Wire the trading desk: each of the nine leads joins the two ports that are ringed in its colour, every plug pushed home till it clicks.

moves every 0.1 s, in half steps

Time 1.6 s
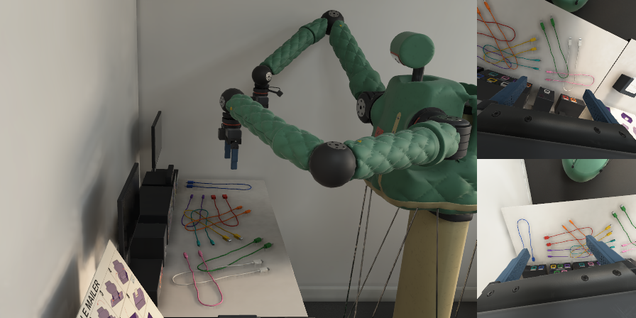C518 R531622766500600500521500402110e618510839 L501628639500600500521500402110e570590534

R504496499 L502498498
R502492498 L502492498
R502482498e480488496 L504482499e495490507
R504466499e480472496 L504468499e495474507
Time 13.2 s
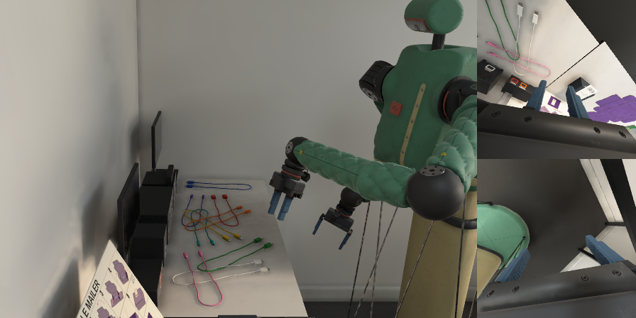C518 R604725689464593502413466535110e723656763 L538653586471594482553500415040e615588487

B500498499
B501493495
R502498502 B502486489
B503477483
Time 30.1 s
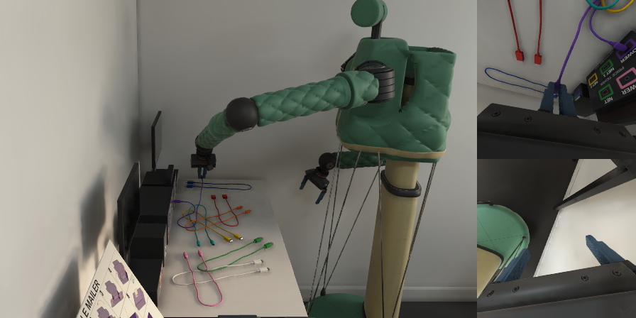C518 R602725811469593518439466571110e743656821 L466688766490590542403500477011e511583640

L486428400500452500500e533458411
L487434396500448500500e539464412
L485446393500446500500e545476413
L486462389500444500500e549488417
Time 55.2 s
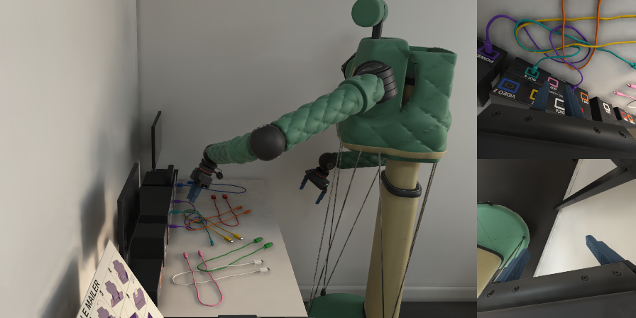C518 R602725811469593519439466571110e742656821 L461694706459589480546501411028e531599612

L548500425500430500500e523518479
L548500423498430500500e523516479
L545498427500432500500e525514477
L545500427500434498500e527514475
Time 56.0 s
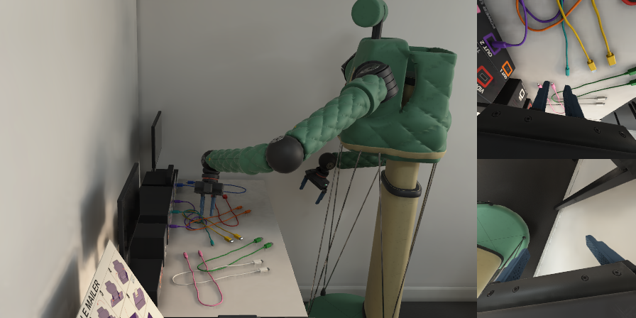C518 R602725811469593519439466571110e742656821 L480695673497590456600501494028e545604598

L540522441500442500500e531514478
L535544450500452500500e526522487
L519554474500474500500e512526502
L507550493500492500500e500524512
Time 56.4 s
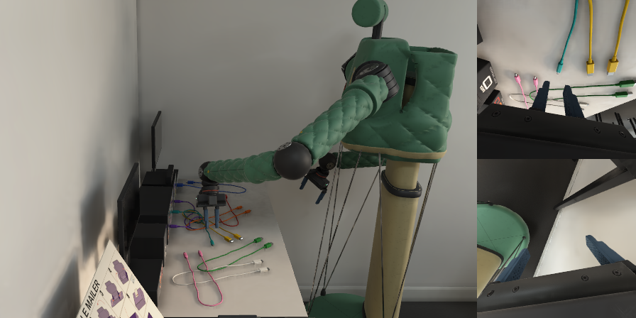C518 R602725811469593519439466571110e742656821 L486705664510590457597500523028e550608595

L502530502
L502508502500500500500
hold
hold
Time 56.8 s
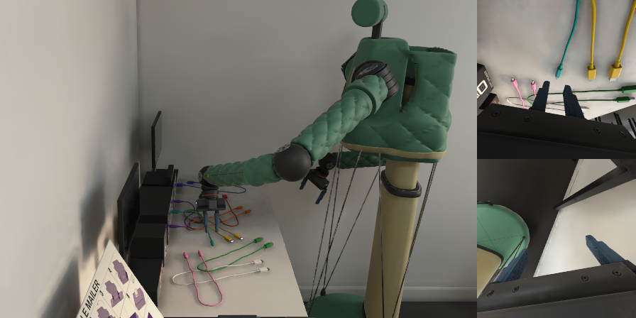C518 R602725811469593518439466571110e742656821 L486708664510590457597500523028e550610596

L502518500
L502542500
L504550502
L502542500
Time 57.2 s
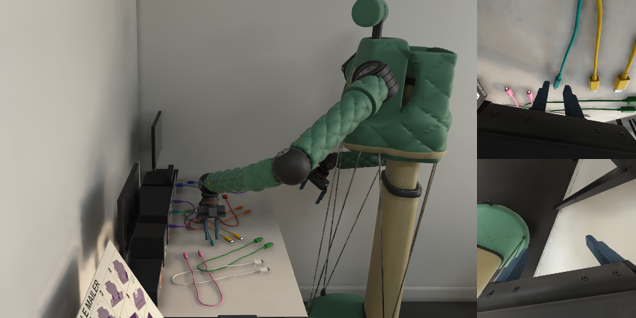C518 R602725811469593519439466571110e742656821 L486717664510590457597500523028e550613598

L502524500
hold
hold
hold
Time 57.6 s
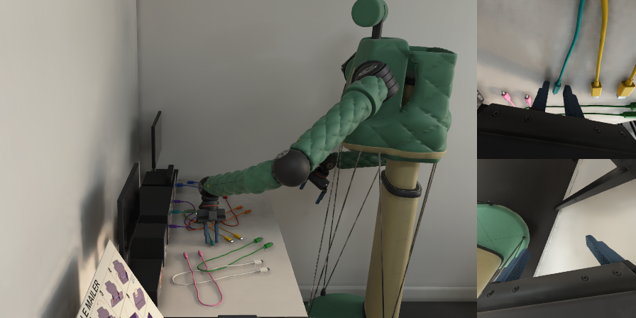C518 R602725811469593519439466571110e742656821 L486719664510590457597500523028e550615599

L502496502500500500472
hold
hold
hold
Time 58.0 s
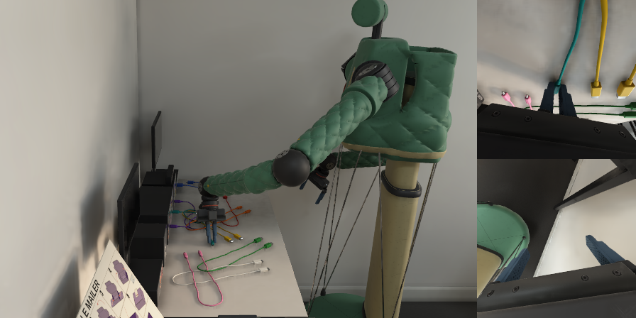C518 R602725811469593519439466571110e742656821 L486719664510590457597500523011e550615599

L502492502
L502468502e497484494
L502438502e498472486
L501416504e498466482
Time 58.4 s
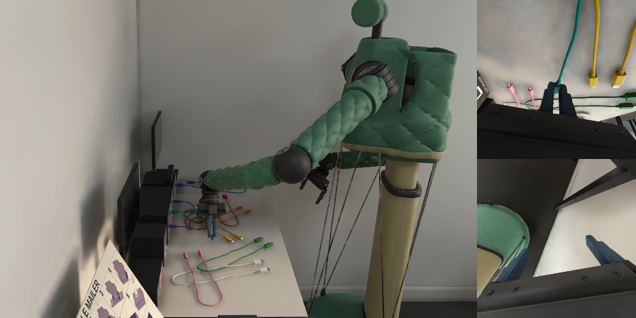C518 R602725811469593519439466571110e742656821 L486711664510590457597500523011e550612597

L499406510500502500500e496464483
L494400530500510500500e486466496
L488398549500516500500e475468509
L484402566498522500500
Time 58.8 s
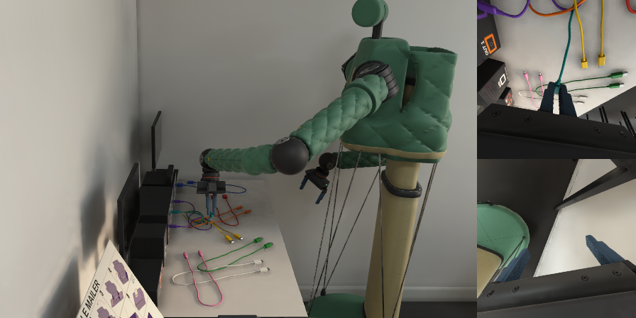C518 R602725811469593519439466571110e742656821 L484690672506590457599501514011e548604595

L482408576498524500500
L479408584500526500500
L479410584500528500500e450474542
L479412586500528500500e448472546
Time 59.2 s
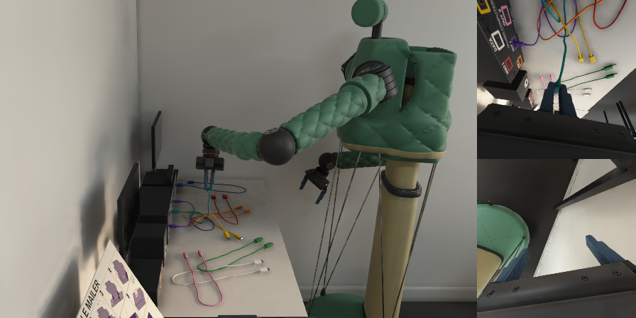C518 R602725811469593519439466571110e742656821 L479671689497590456600500494011e538599603

L479414588500528500500e447474552
L476420592500530500500e446476558
L476424596500532500500e446476564
L475430604500534500500e445476570
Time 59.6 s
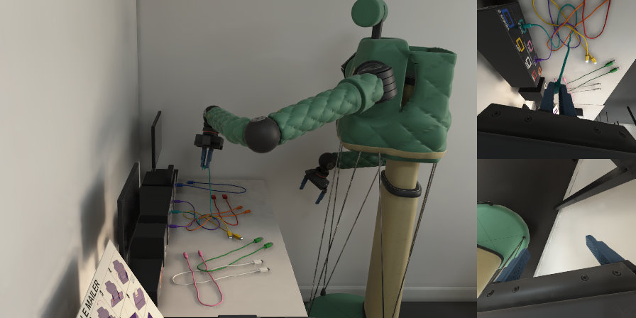C518 R602725811469593519439466571110e742656821 L474654710487590458596500471011e527593615

L474442608500534500500e446478576
L472452613500536500500e447480582
L471462617500538500500e449476584
L471478621502540500500e446452590
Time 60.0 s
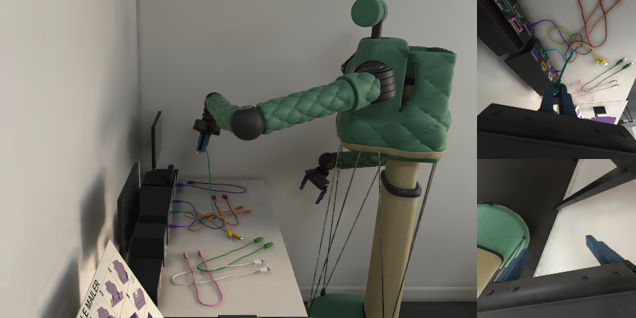C518 R602725811469593519439466571110e742656821 L467646734476590463584500446011e516588632

L468490623502540502500e450454596
L469506619502540502500e462482592
L471520619502540500500e470506593
L471534615500538500500e476516592
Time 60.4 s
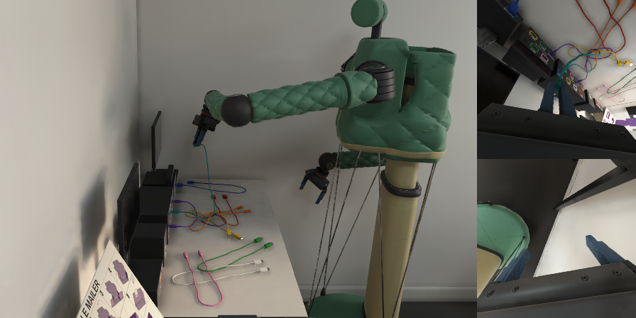C518 R602725811469593518439466571110e742656821 L460648760467590472564500423011e507583652

L474546612500538500500e480520592
L475558604502536500500e492542582
L475570600502534500500e498556580
L476576592502532502500e500550579
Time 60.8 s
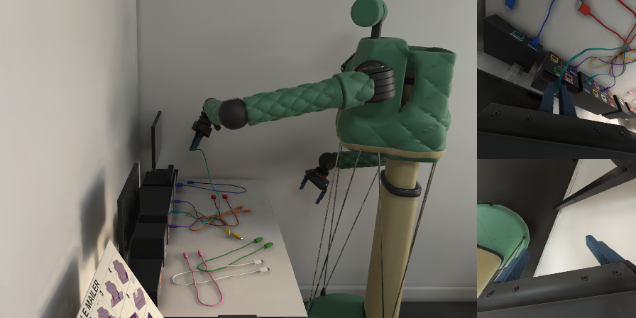C518 R602725811469593518439466571110e742656821 L454660780462590480545499411011e504590670

L477580590502530502500e502544581
L477584588502530500500e506544581
L479588586502530500500e510546582
L480586580502528502500e512546580
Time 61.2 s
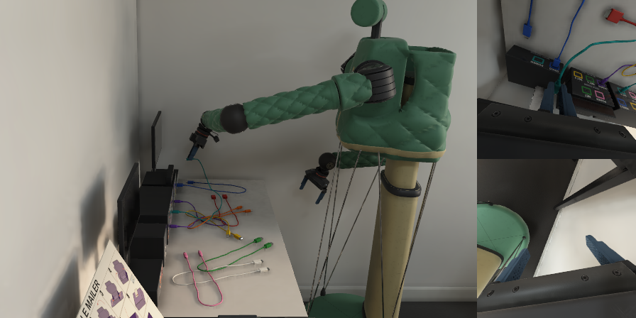C518 R602725811469593518439466571110e743656821 L448681802458590490521500402011e505598688

L481582574502526502500e514542580
L487568559502522500500
L491548541502516500500
L496526518
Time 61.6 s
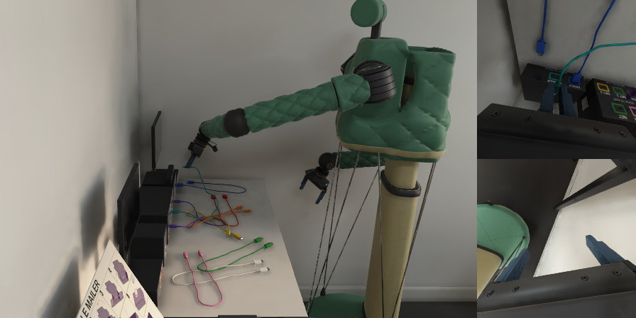C518 R602725811469593518439466571110e743656821 L445694814456590497507500400011e508605702

L500504502
L502498498
hold
L502502498
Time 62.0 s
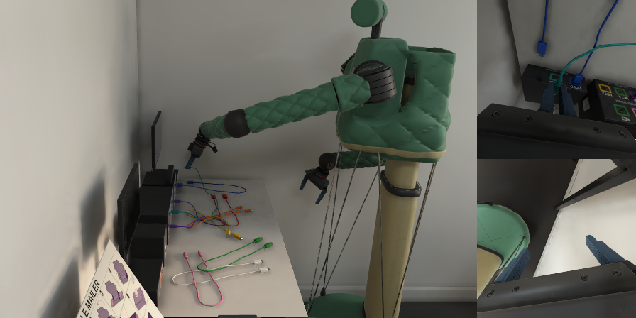C518 R602725811469593518439466572110e743656820 L445695815456590497507500400011e508606702

L498524498
L495550495500500502500
L493568493499500504500e517536526
L489570493499500504500e518534531
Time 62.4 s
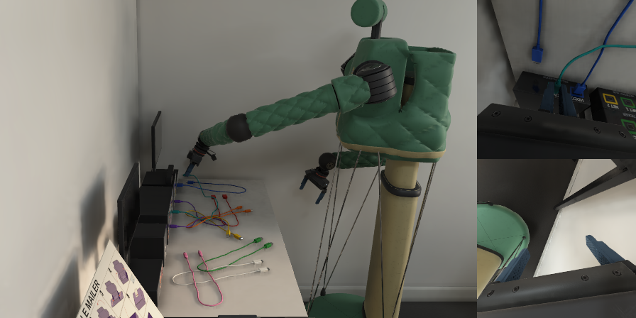C518 R602725811469593518439466572110e743656821 L443706814455589497507500400011e510611705

L483550494
L476528497
L476506497
L482500496
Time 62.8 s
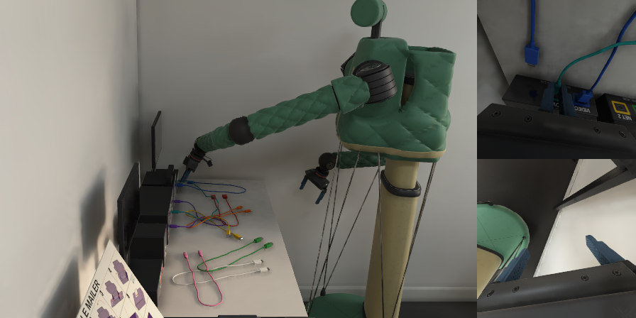C518 R602725811469593518439466571110e743656821 L439713814455589497507500400011e513615709

L484496496500500502500
L478496495
L478498497
L478498497
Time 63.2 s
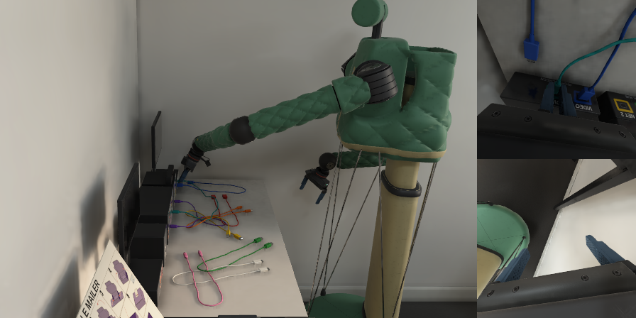C518 R602725811469593518439466571110e742656821 L437712813455589496507499400011e513615711

hold
L484498496
L492498497
L500498498
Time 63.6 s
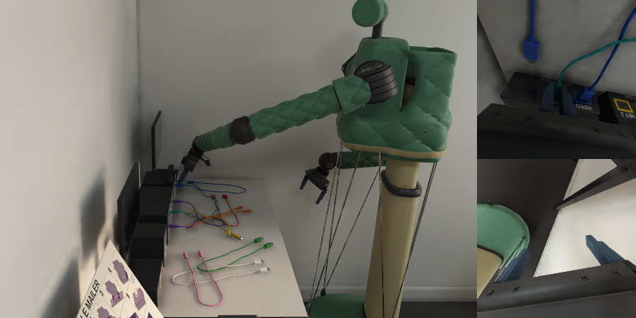C518 R602725811469593518439466572110e742656821 L437712813455589496507499400011e513616711

L502498498
hold
hold
L502498498500500500517
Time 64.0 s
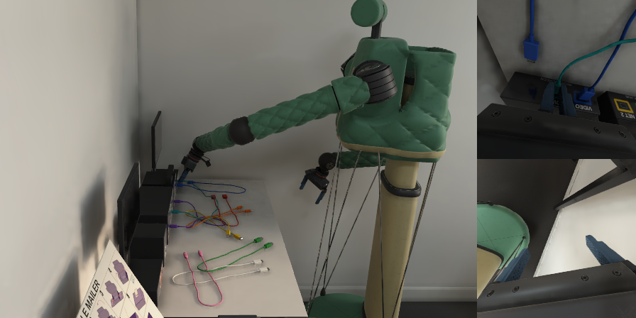C518 R602725811469593518439466571110e742656821 L437712813454589496507500400011e513616710

hold
hold
L502496498
L504490499
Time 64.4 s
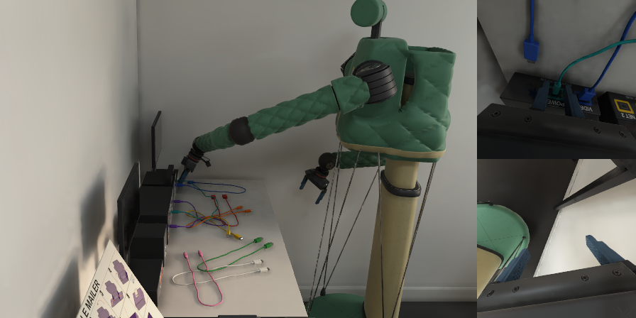C518 R602725811469593518439466571110e742656821 L437713813454589496507500400028e513616710

L516470498e491484493
L531446498e485472478
L541418495502502500500e478462463
L546408486500504500500e478456451
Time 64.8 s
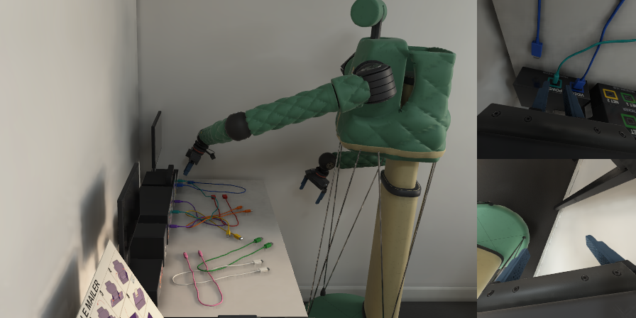C518 R602725811469593518439466571110e743656821 L443700813454589497506500400028e510610704

L537436446500512500500e482468419
L524470406500520500500e488478386
L513490379500524498500e496482369
L513496381500524498500e504482373
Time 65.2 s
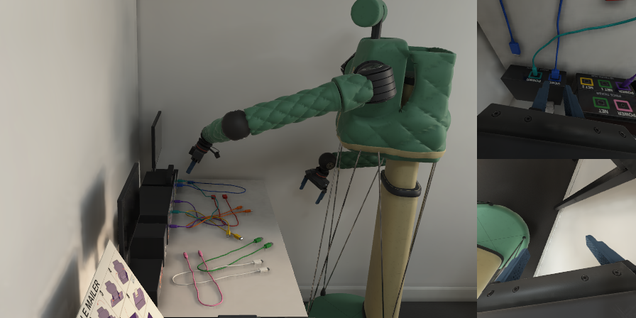C518 R602725811469593518439466571110e742656820 L448694793454589504491500400028e507603681

L512500376500526498500e510480372
L513500381500526498500e518482375
L513498381500526500500e523478380
L514500377500526500500e527474382
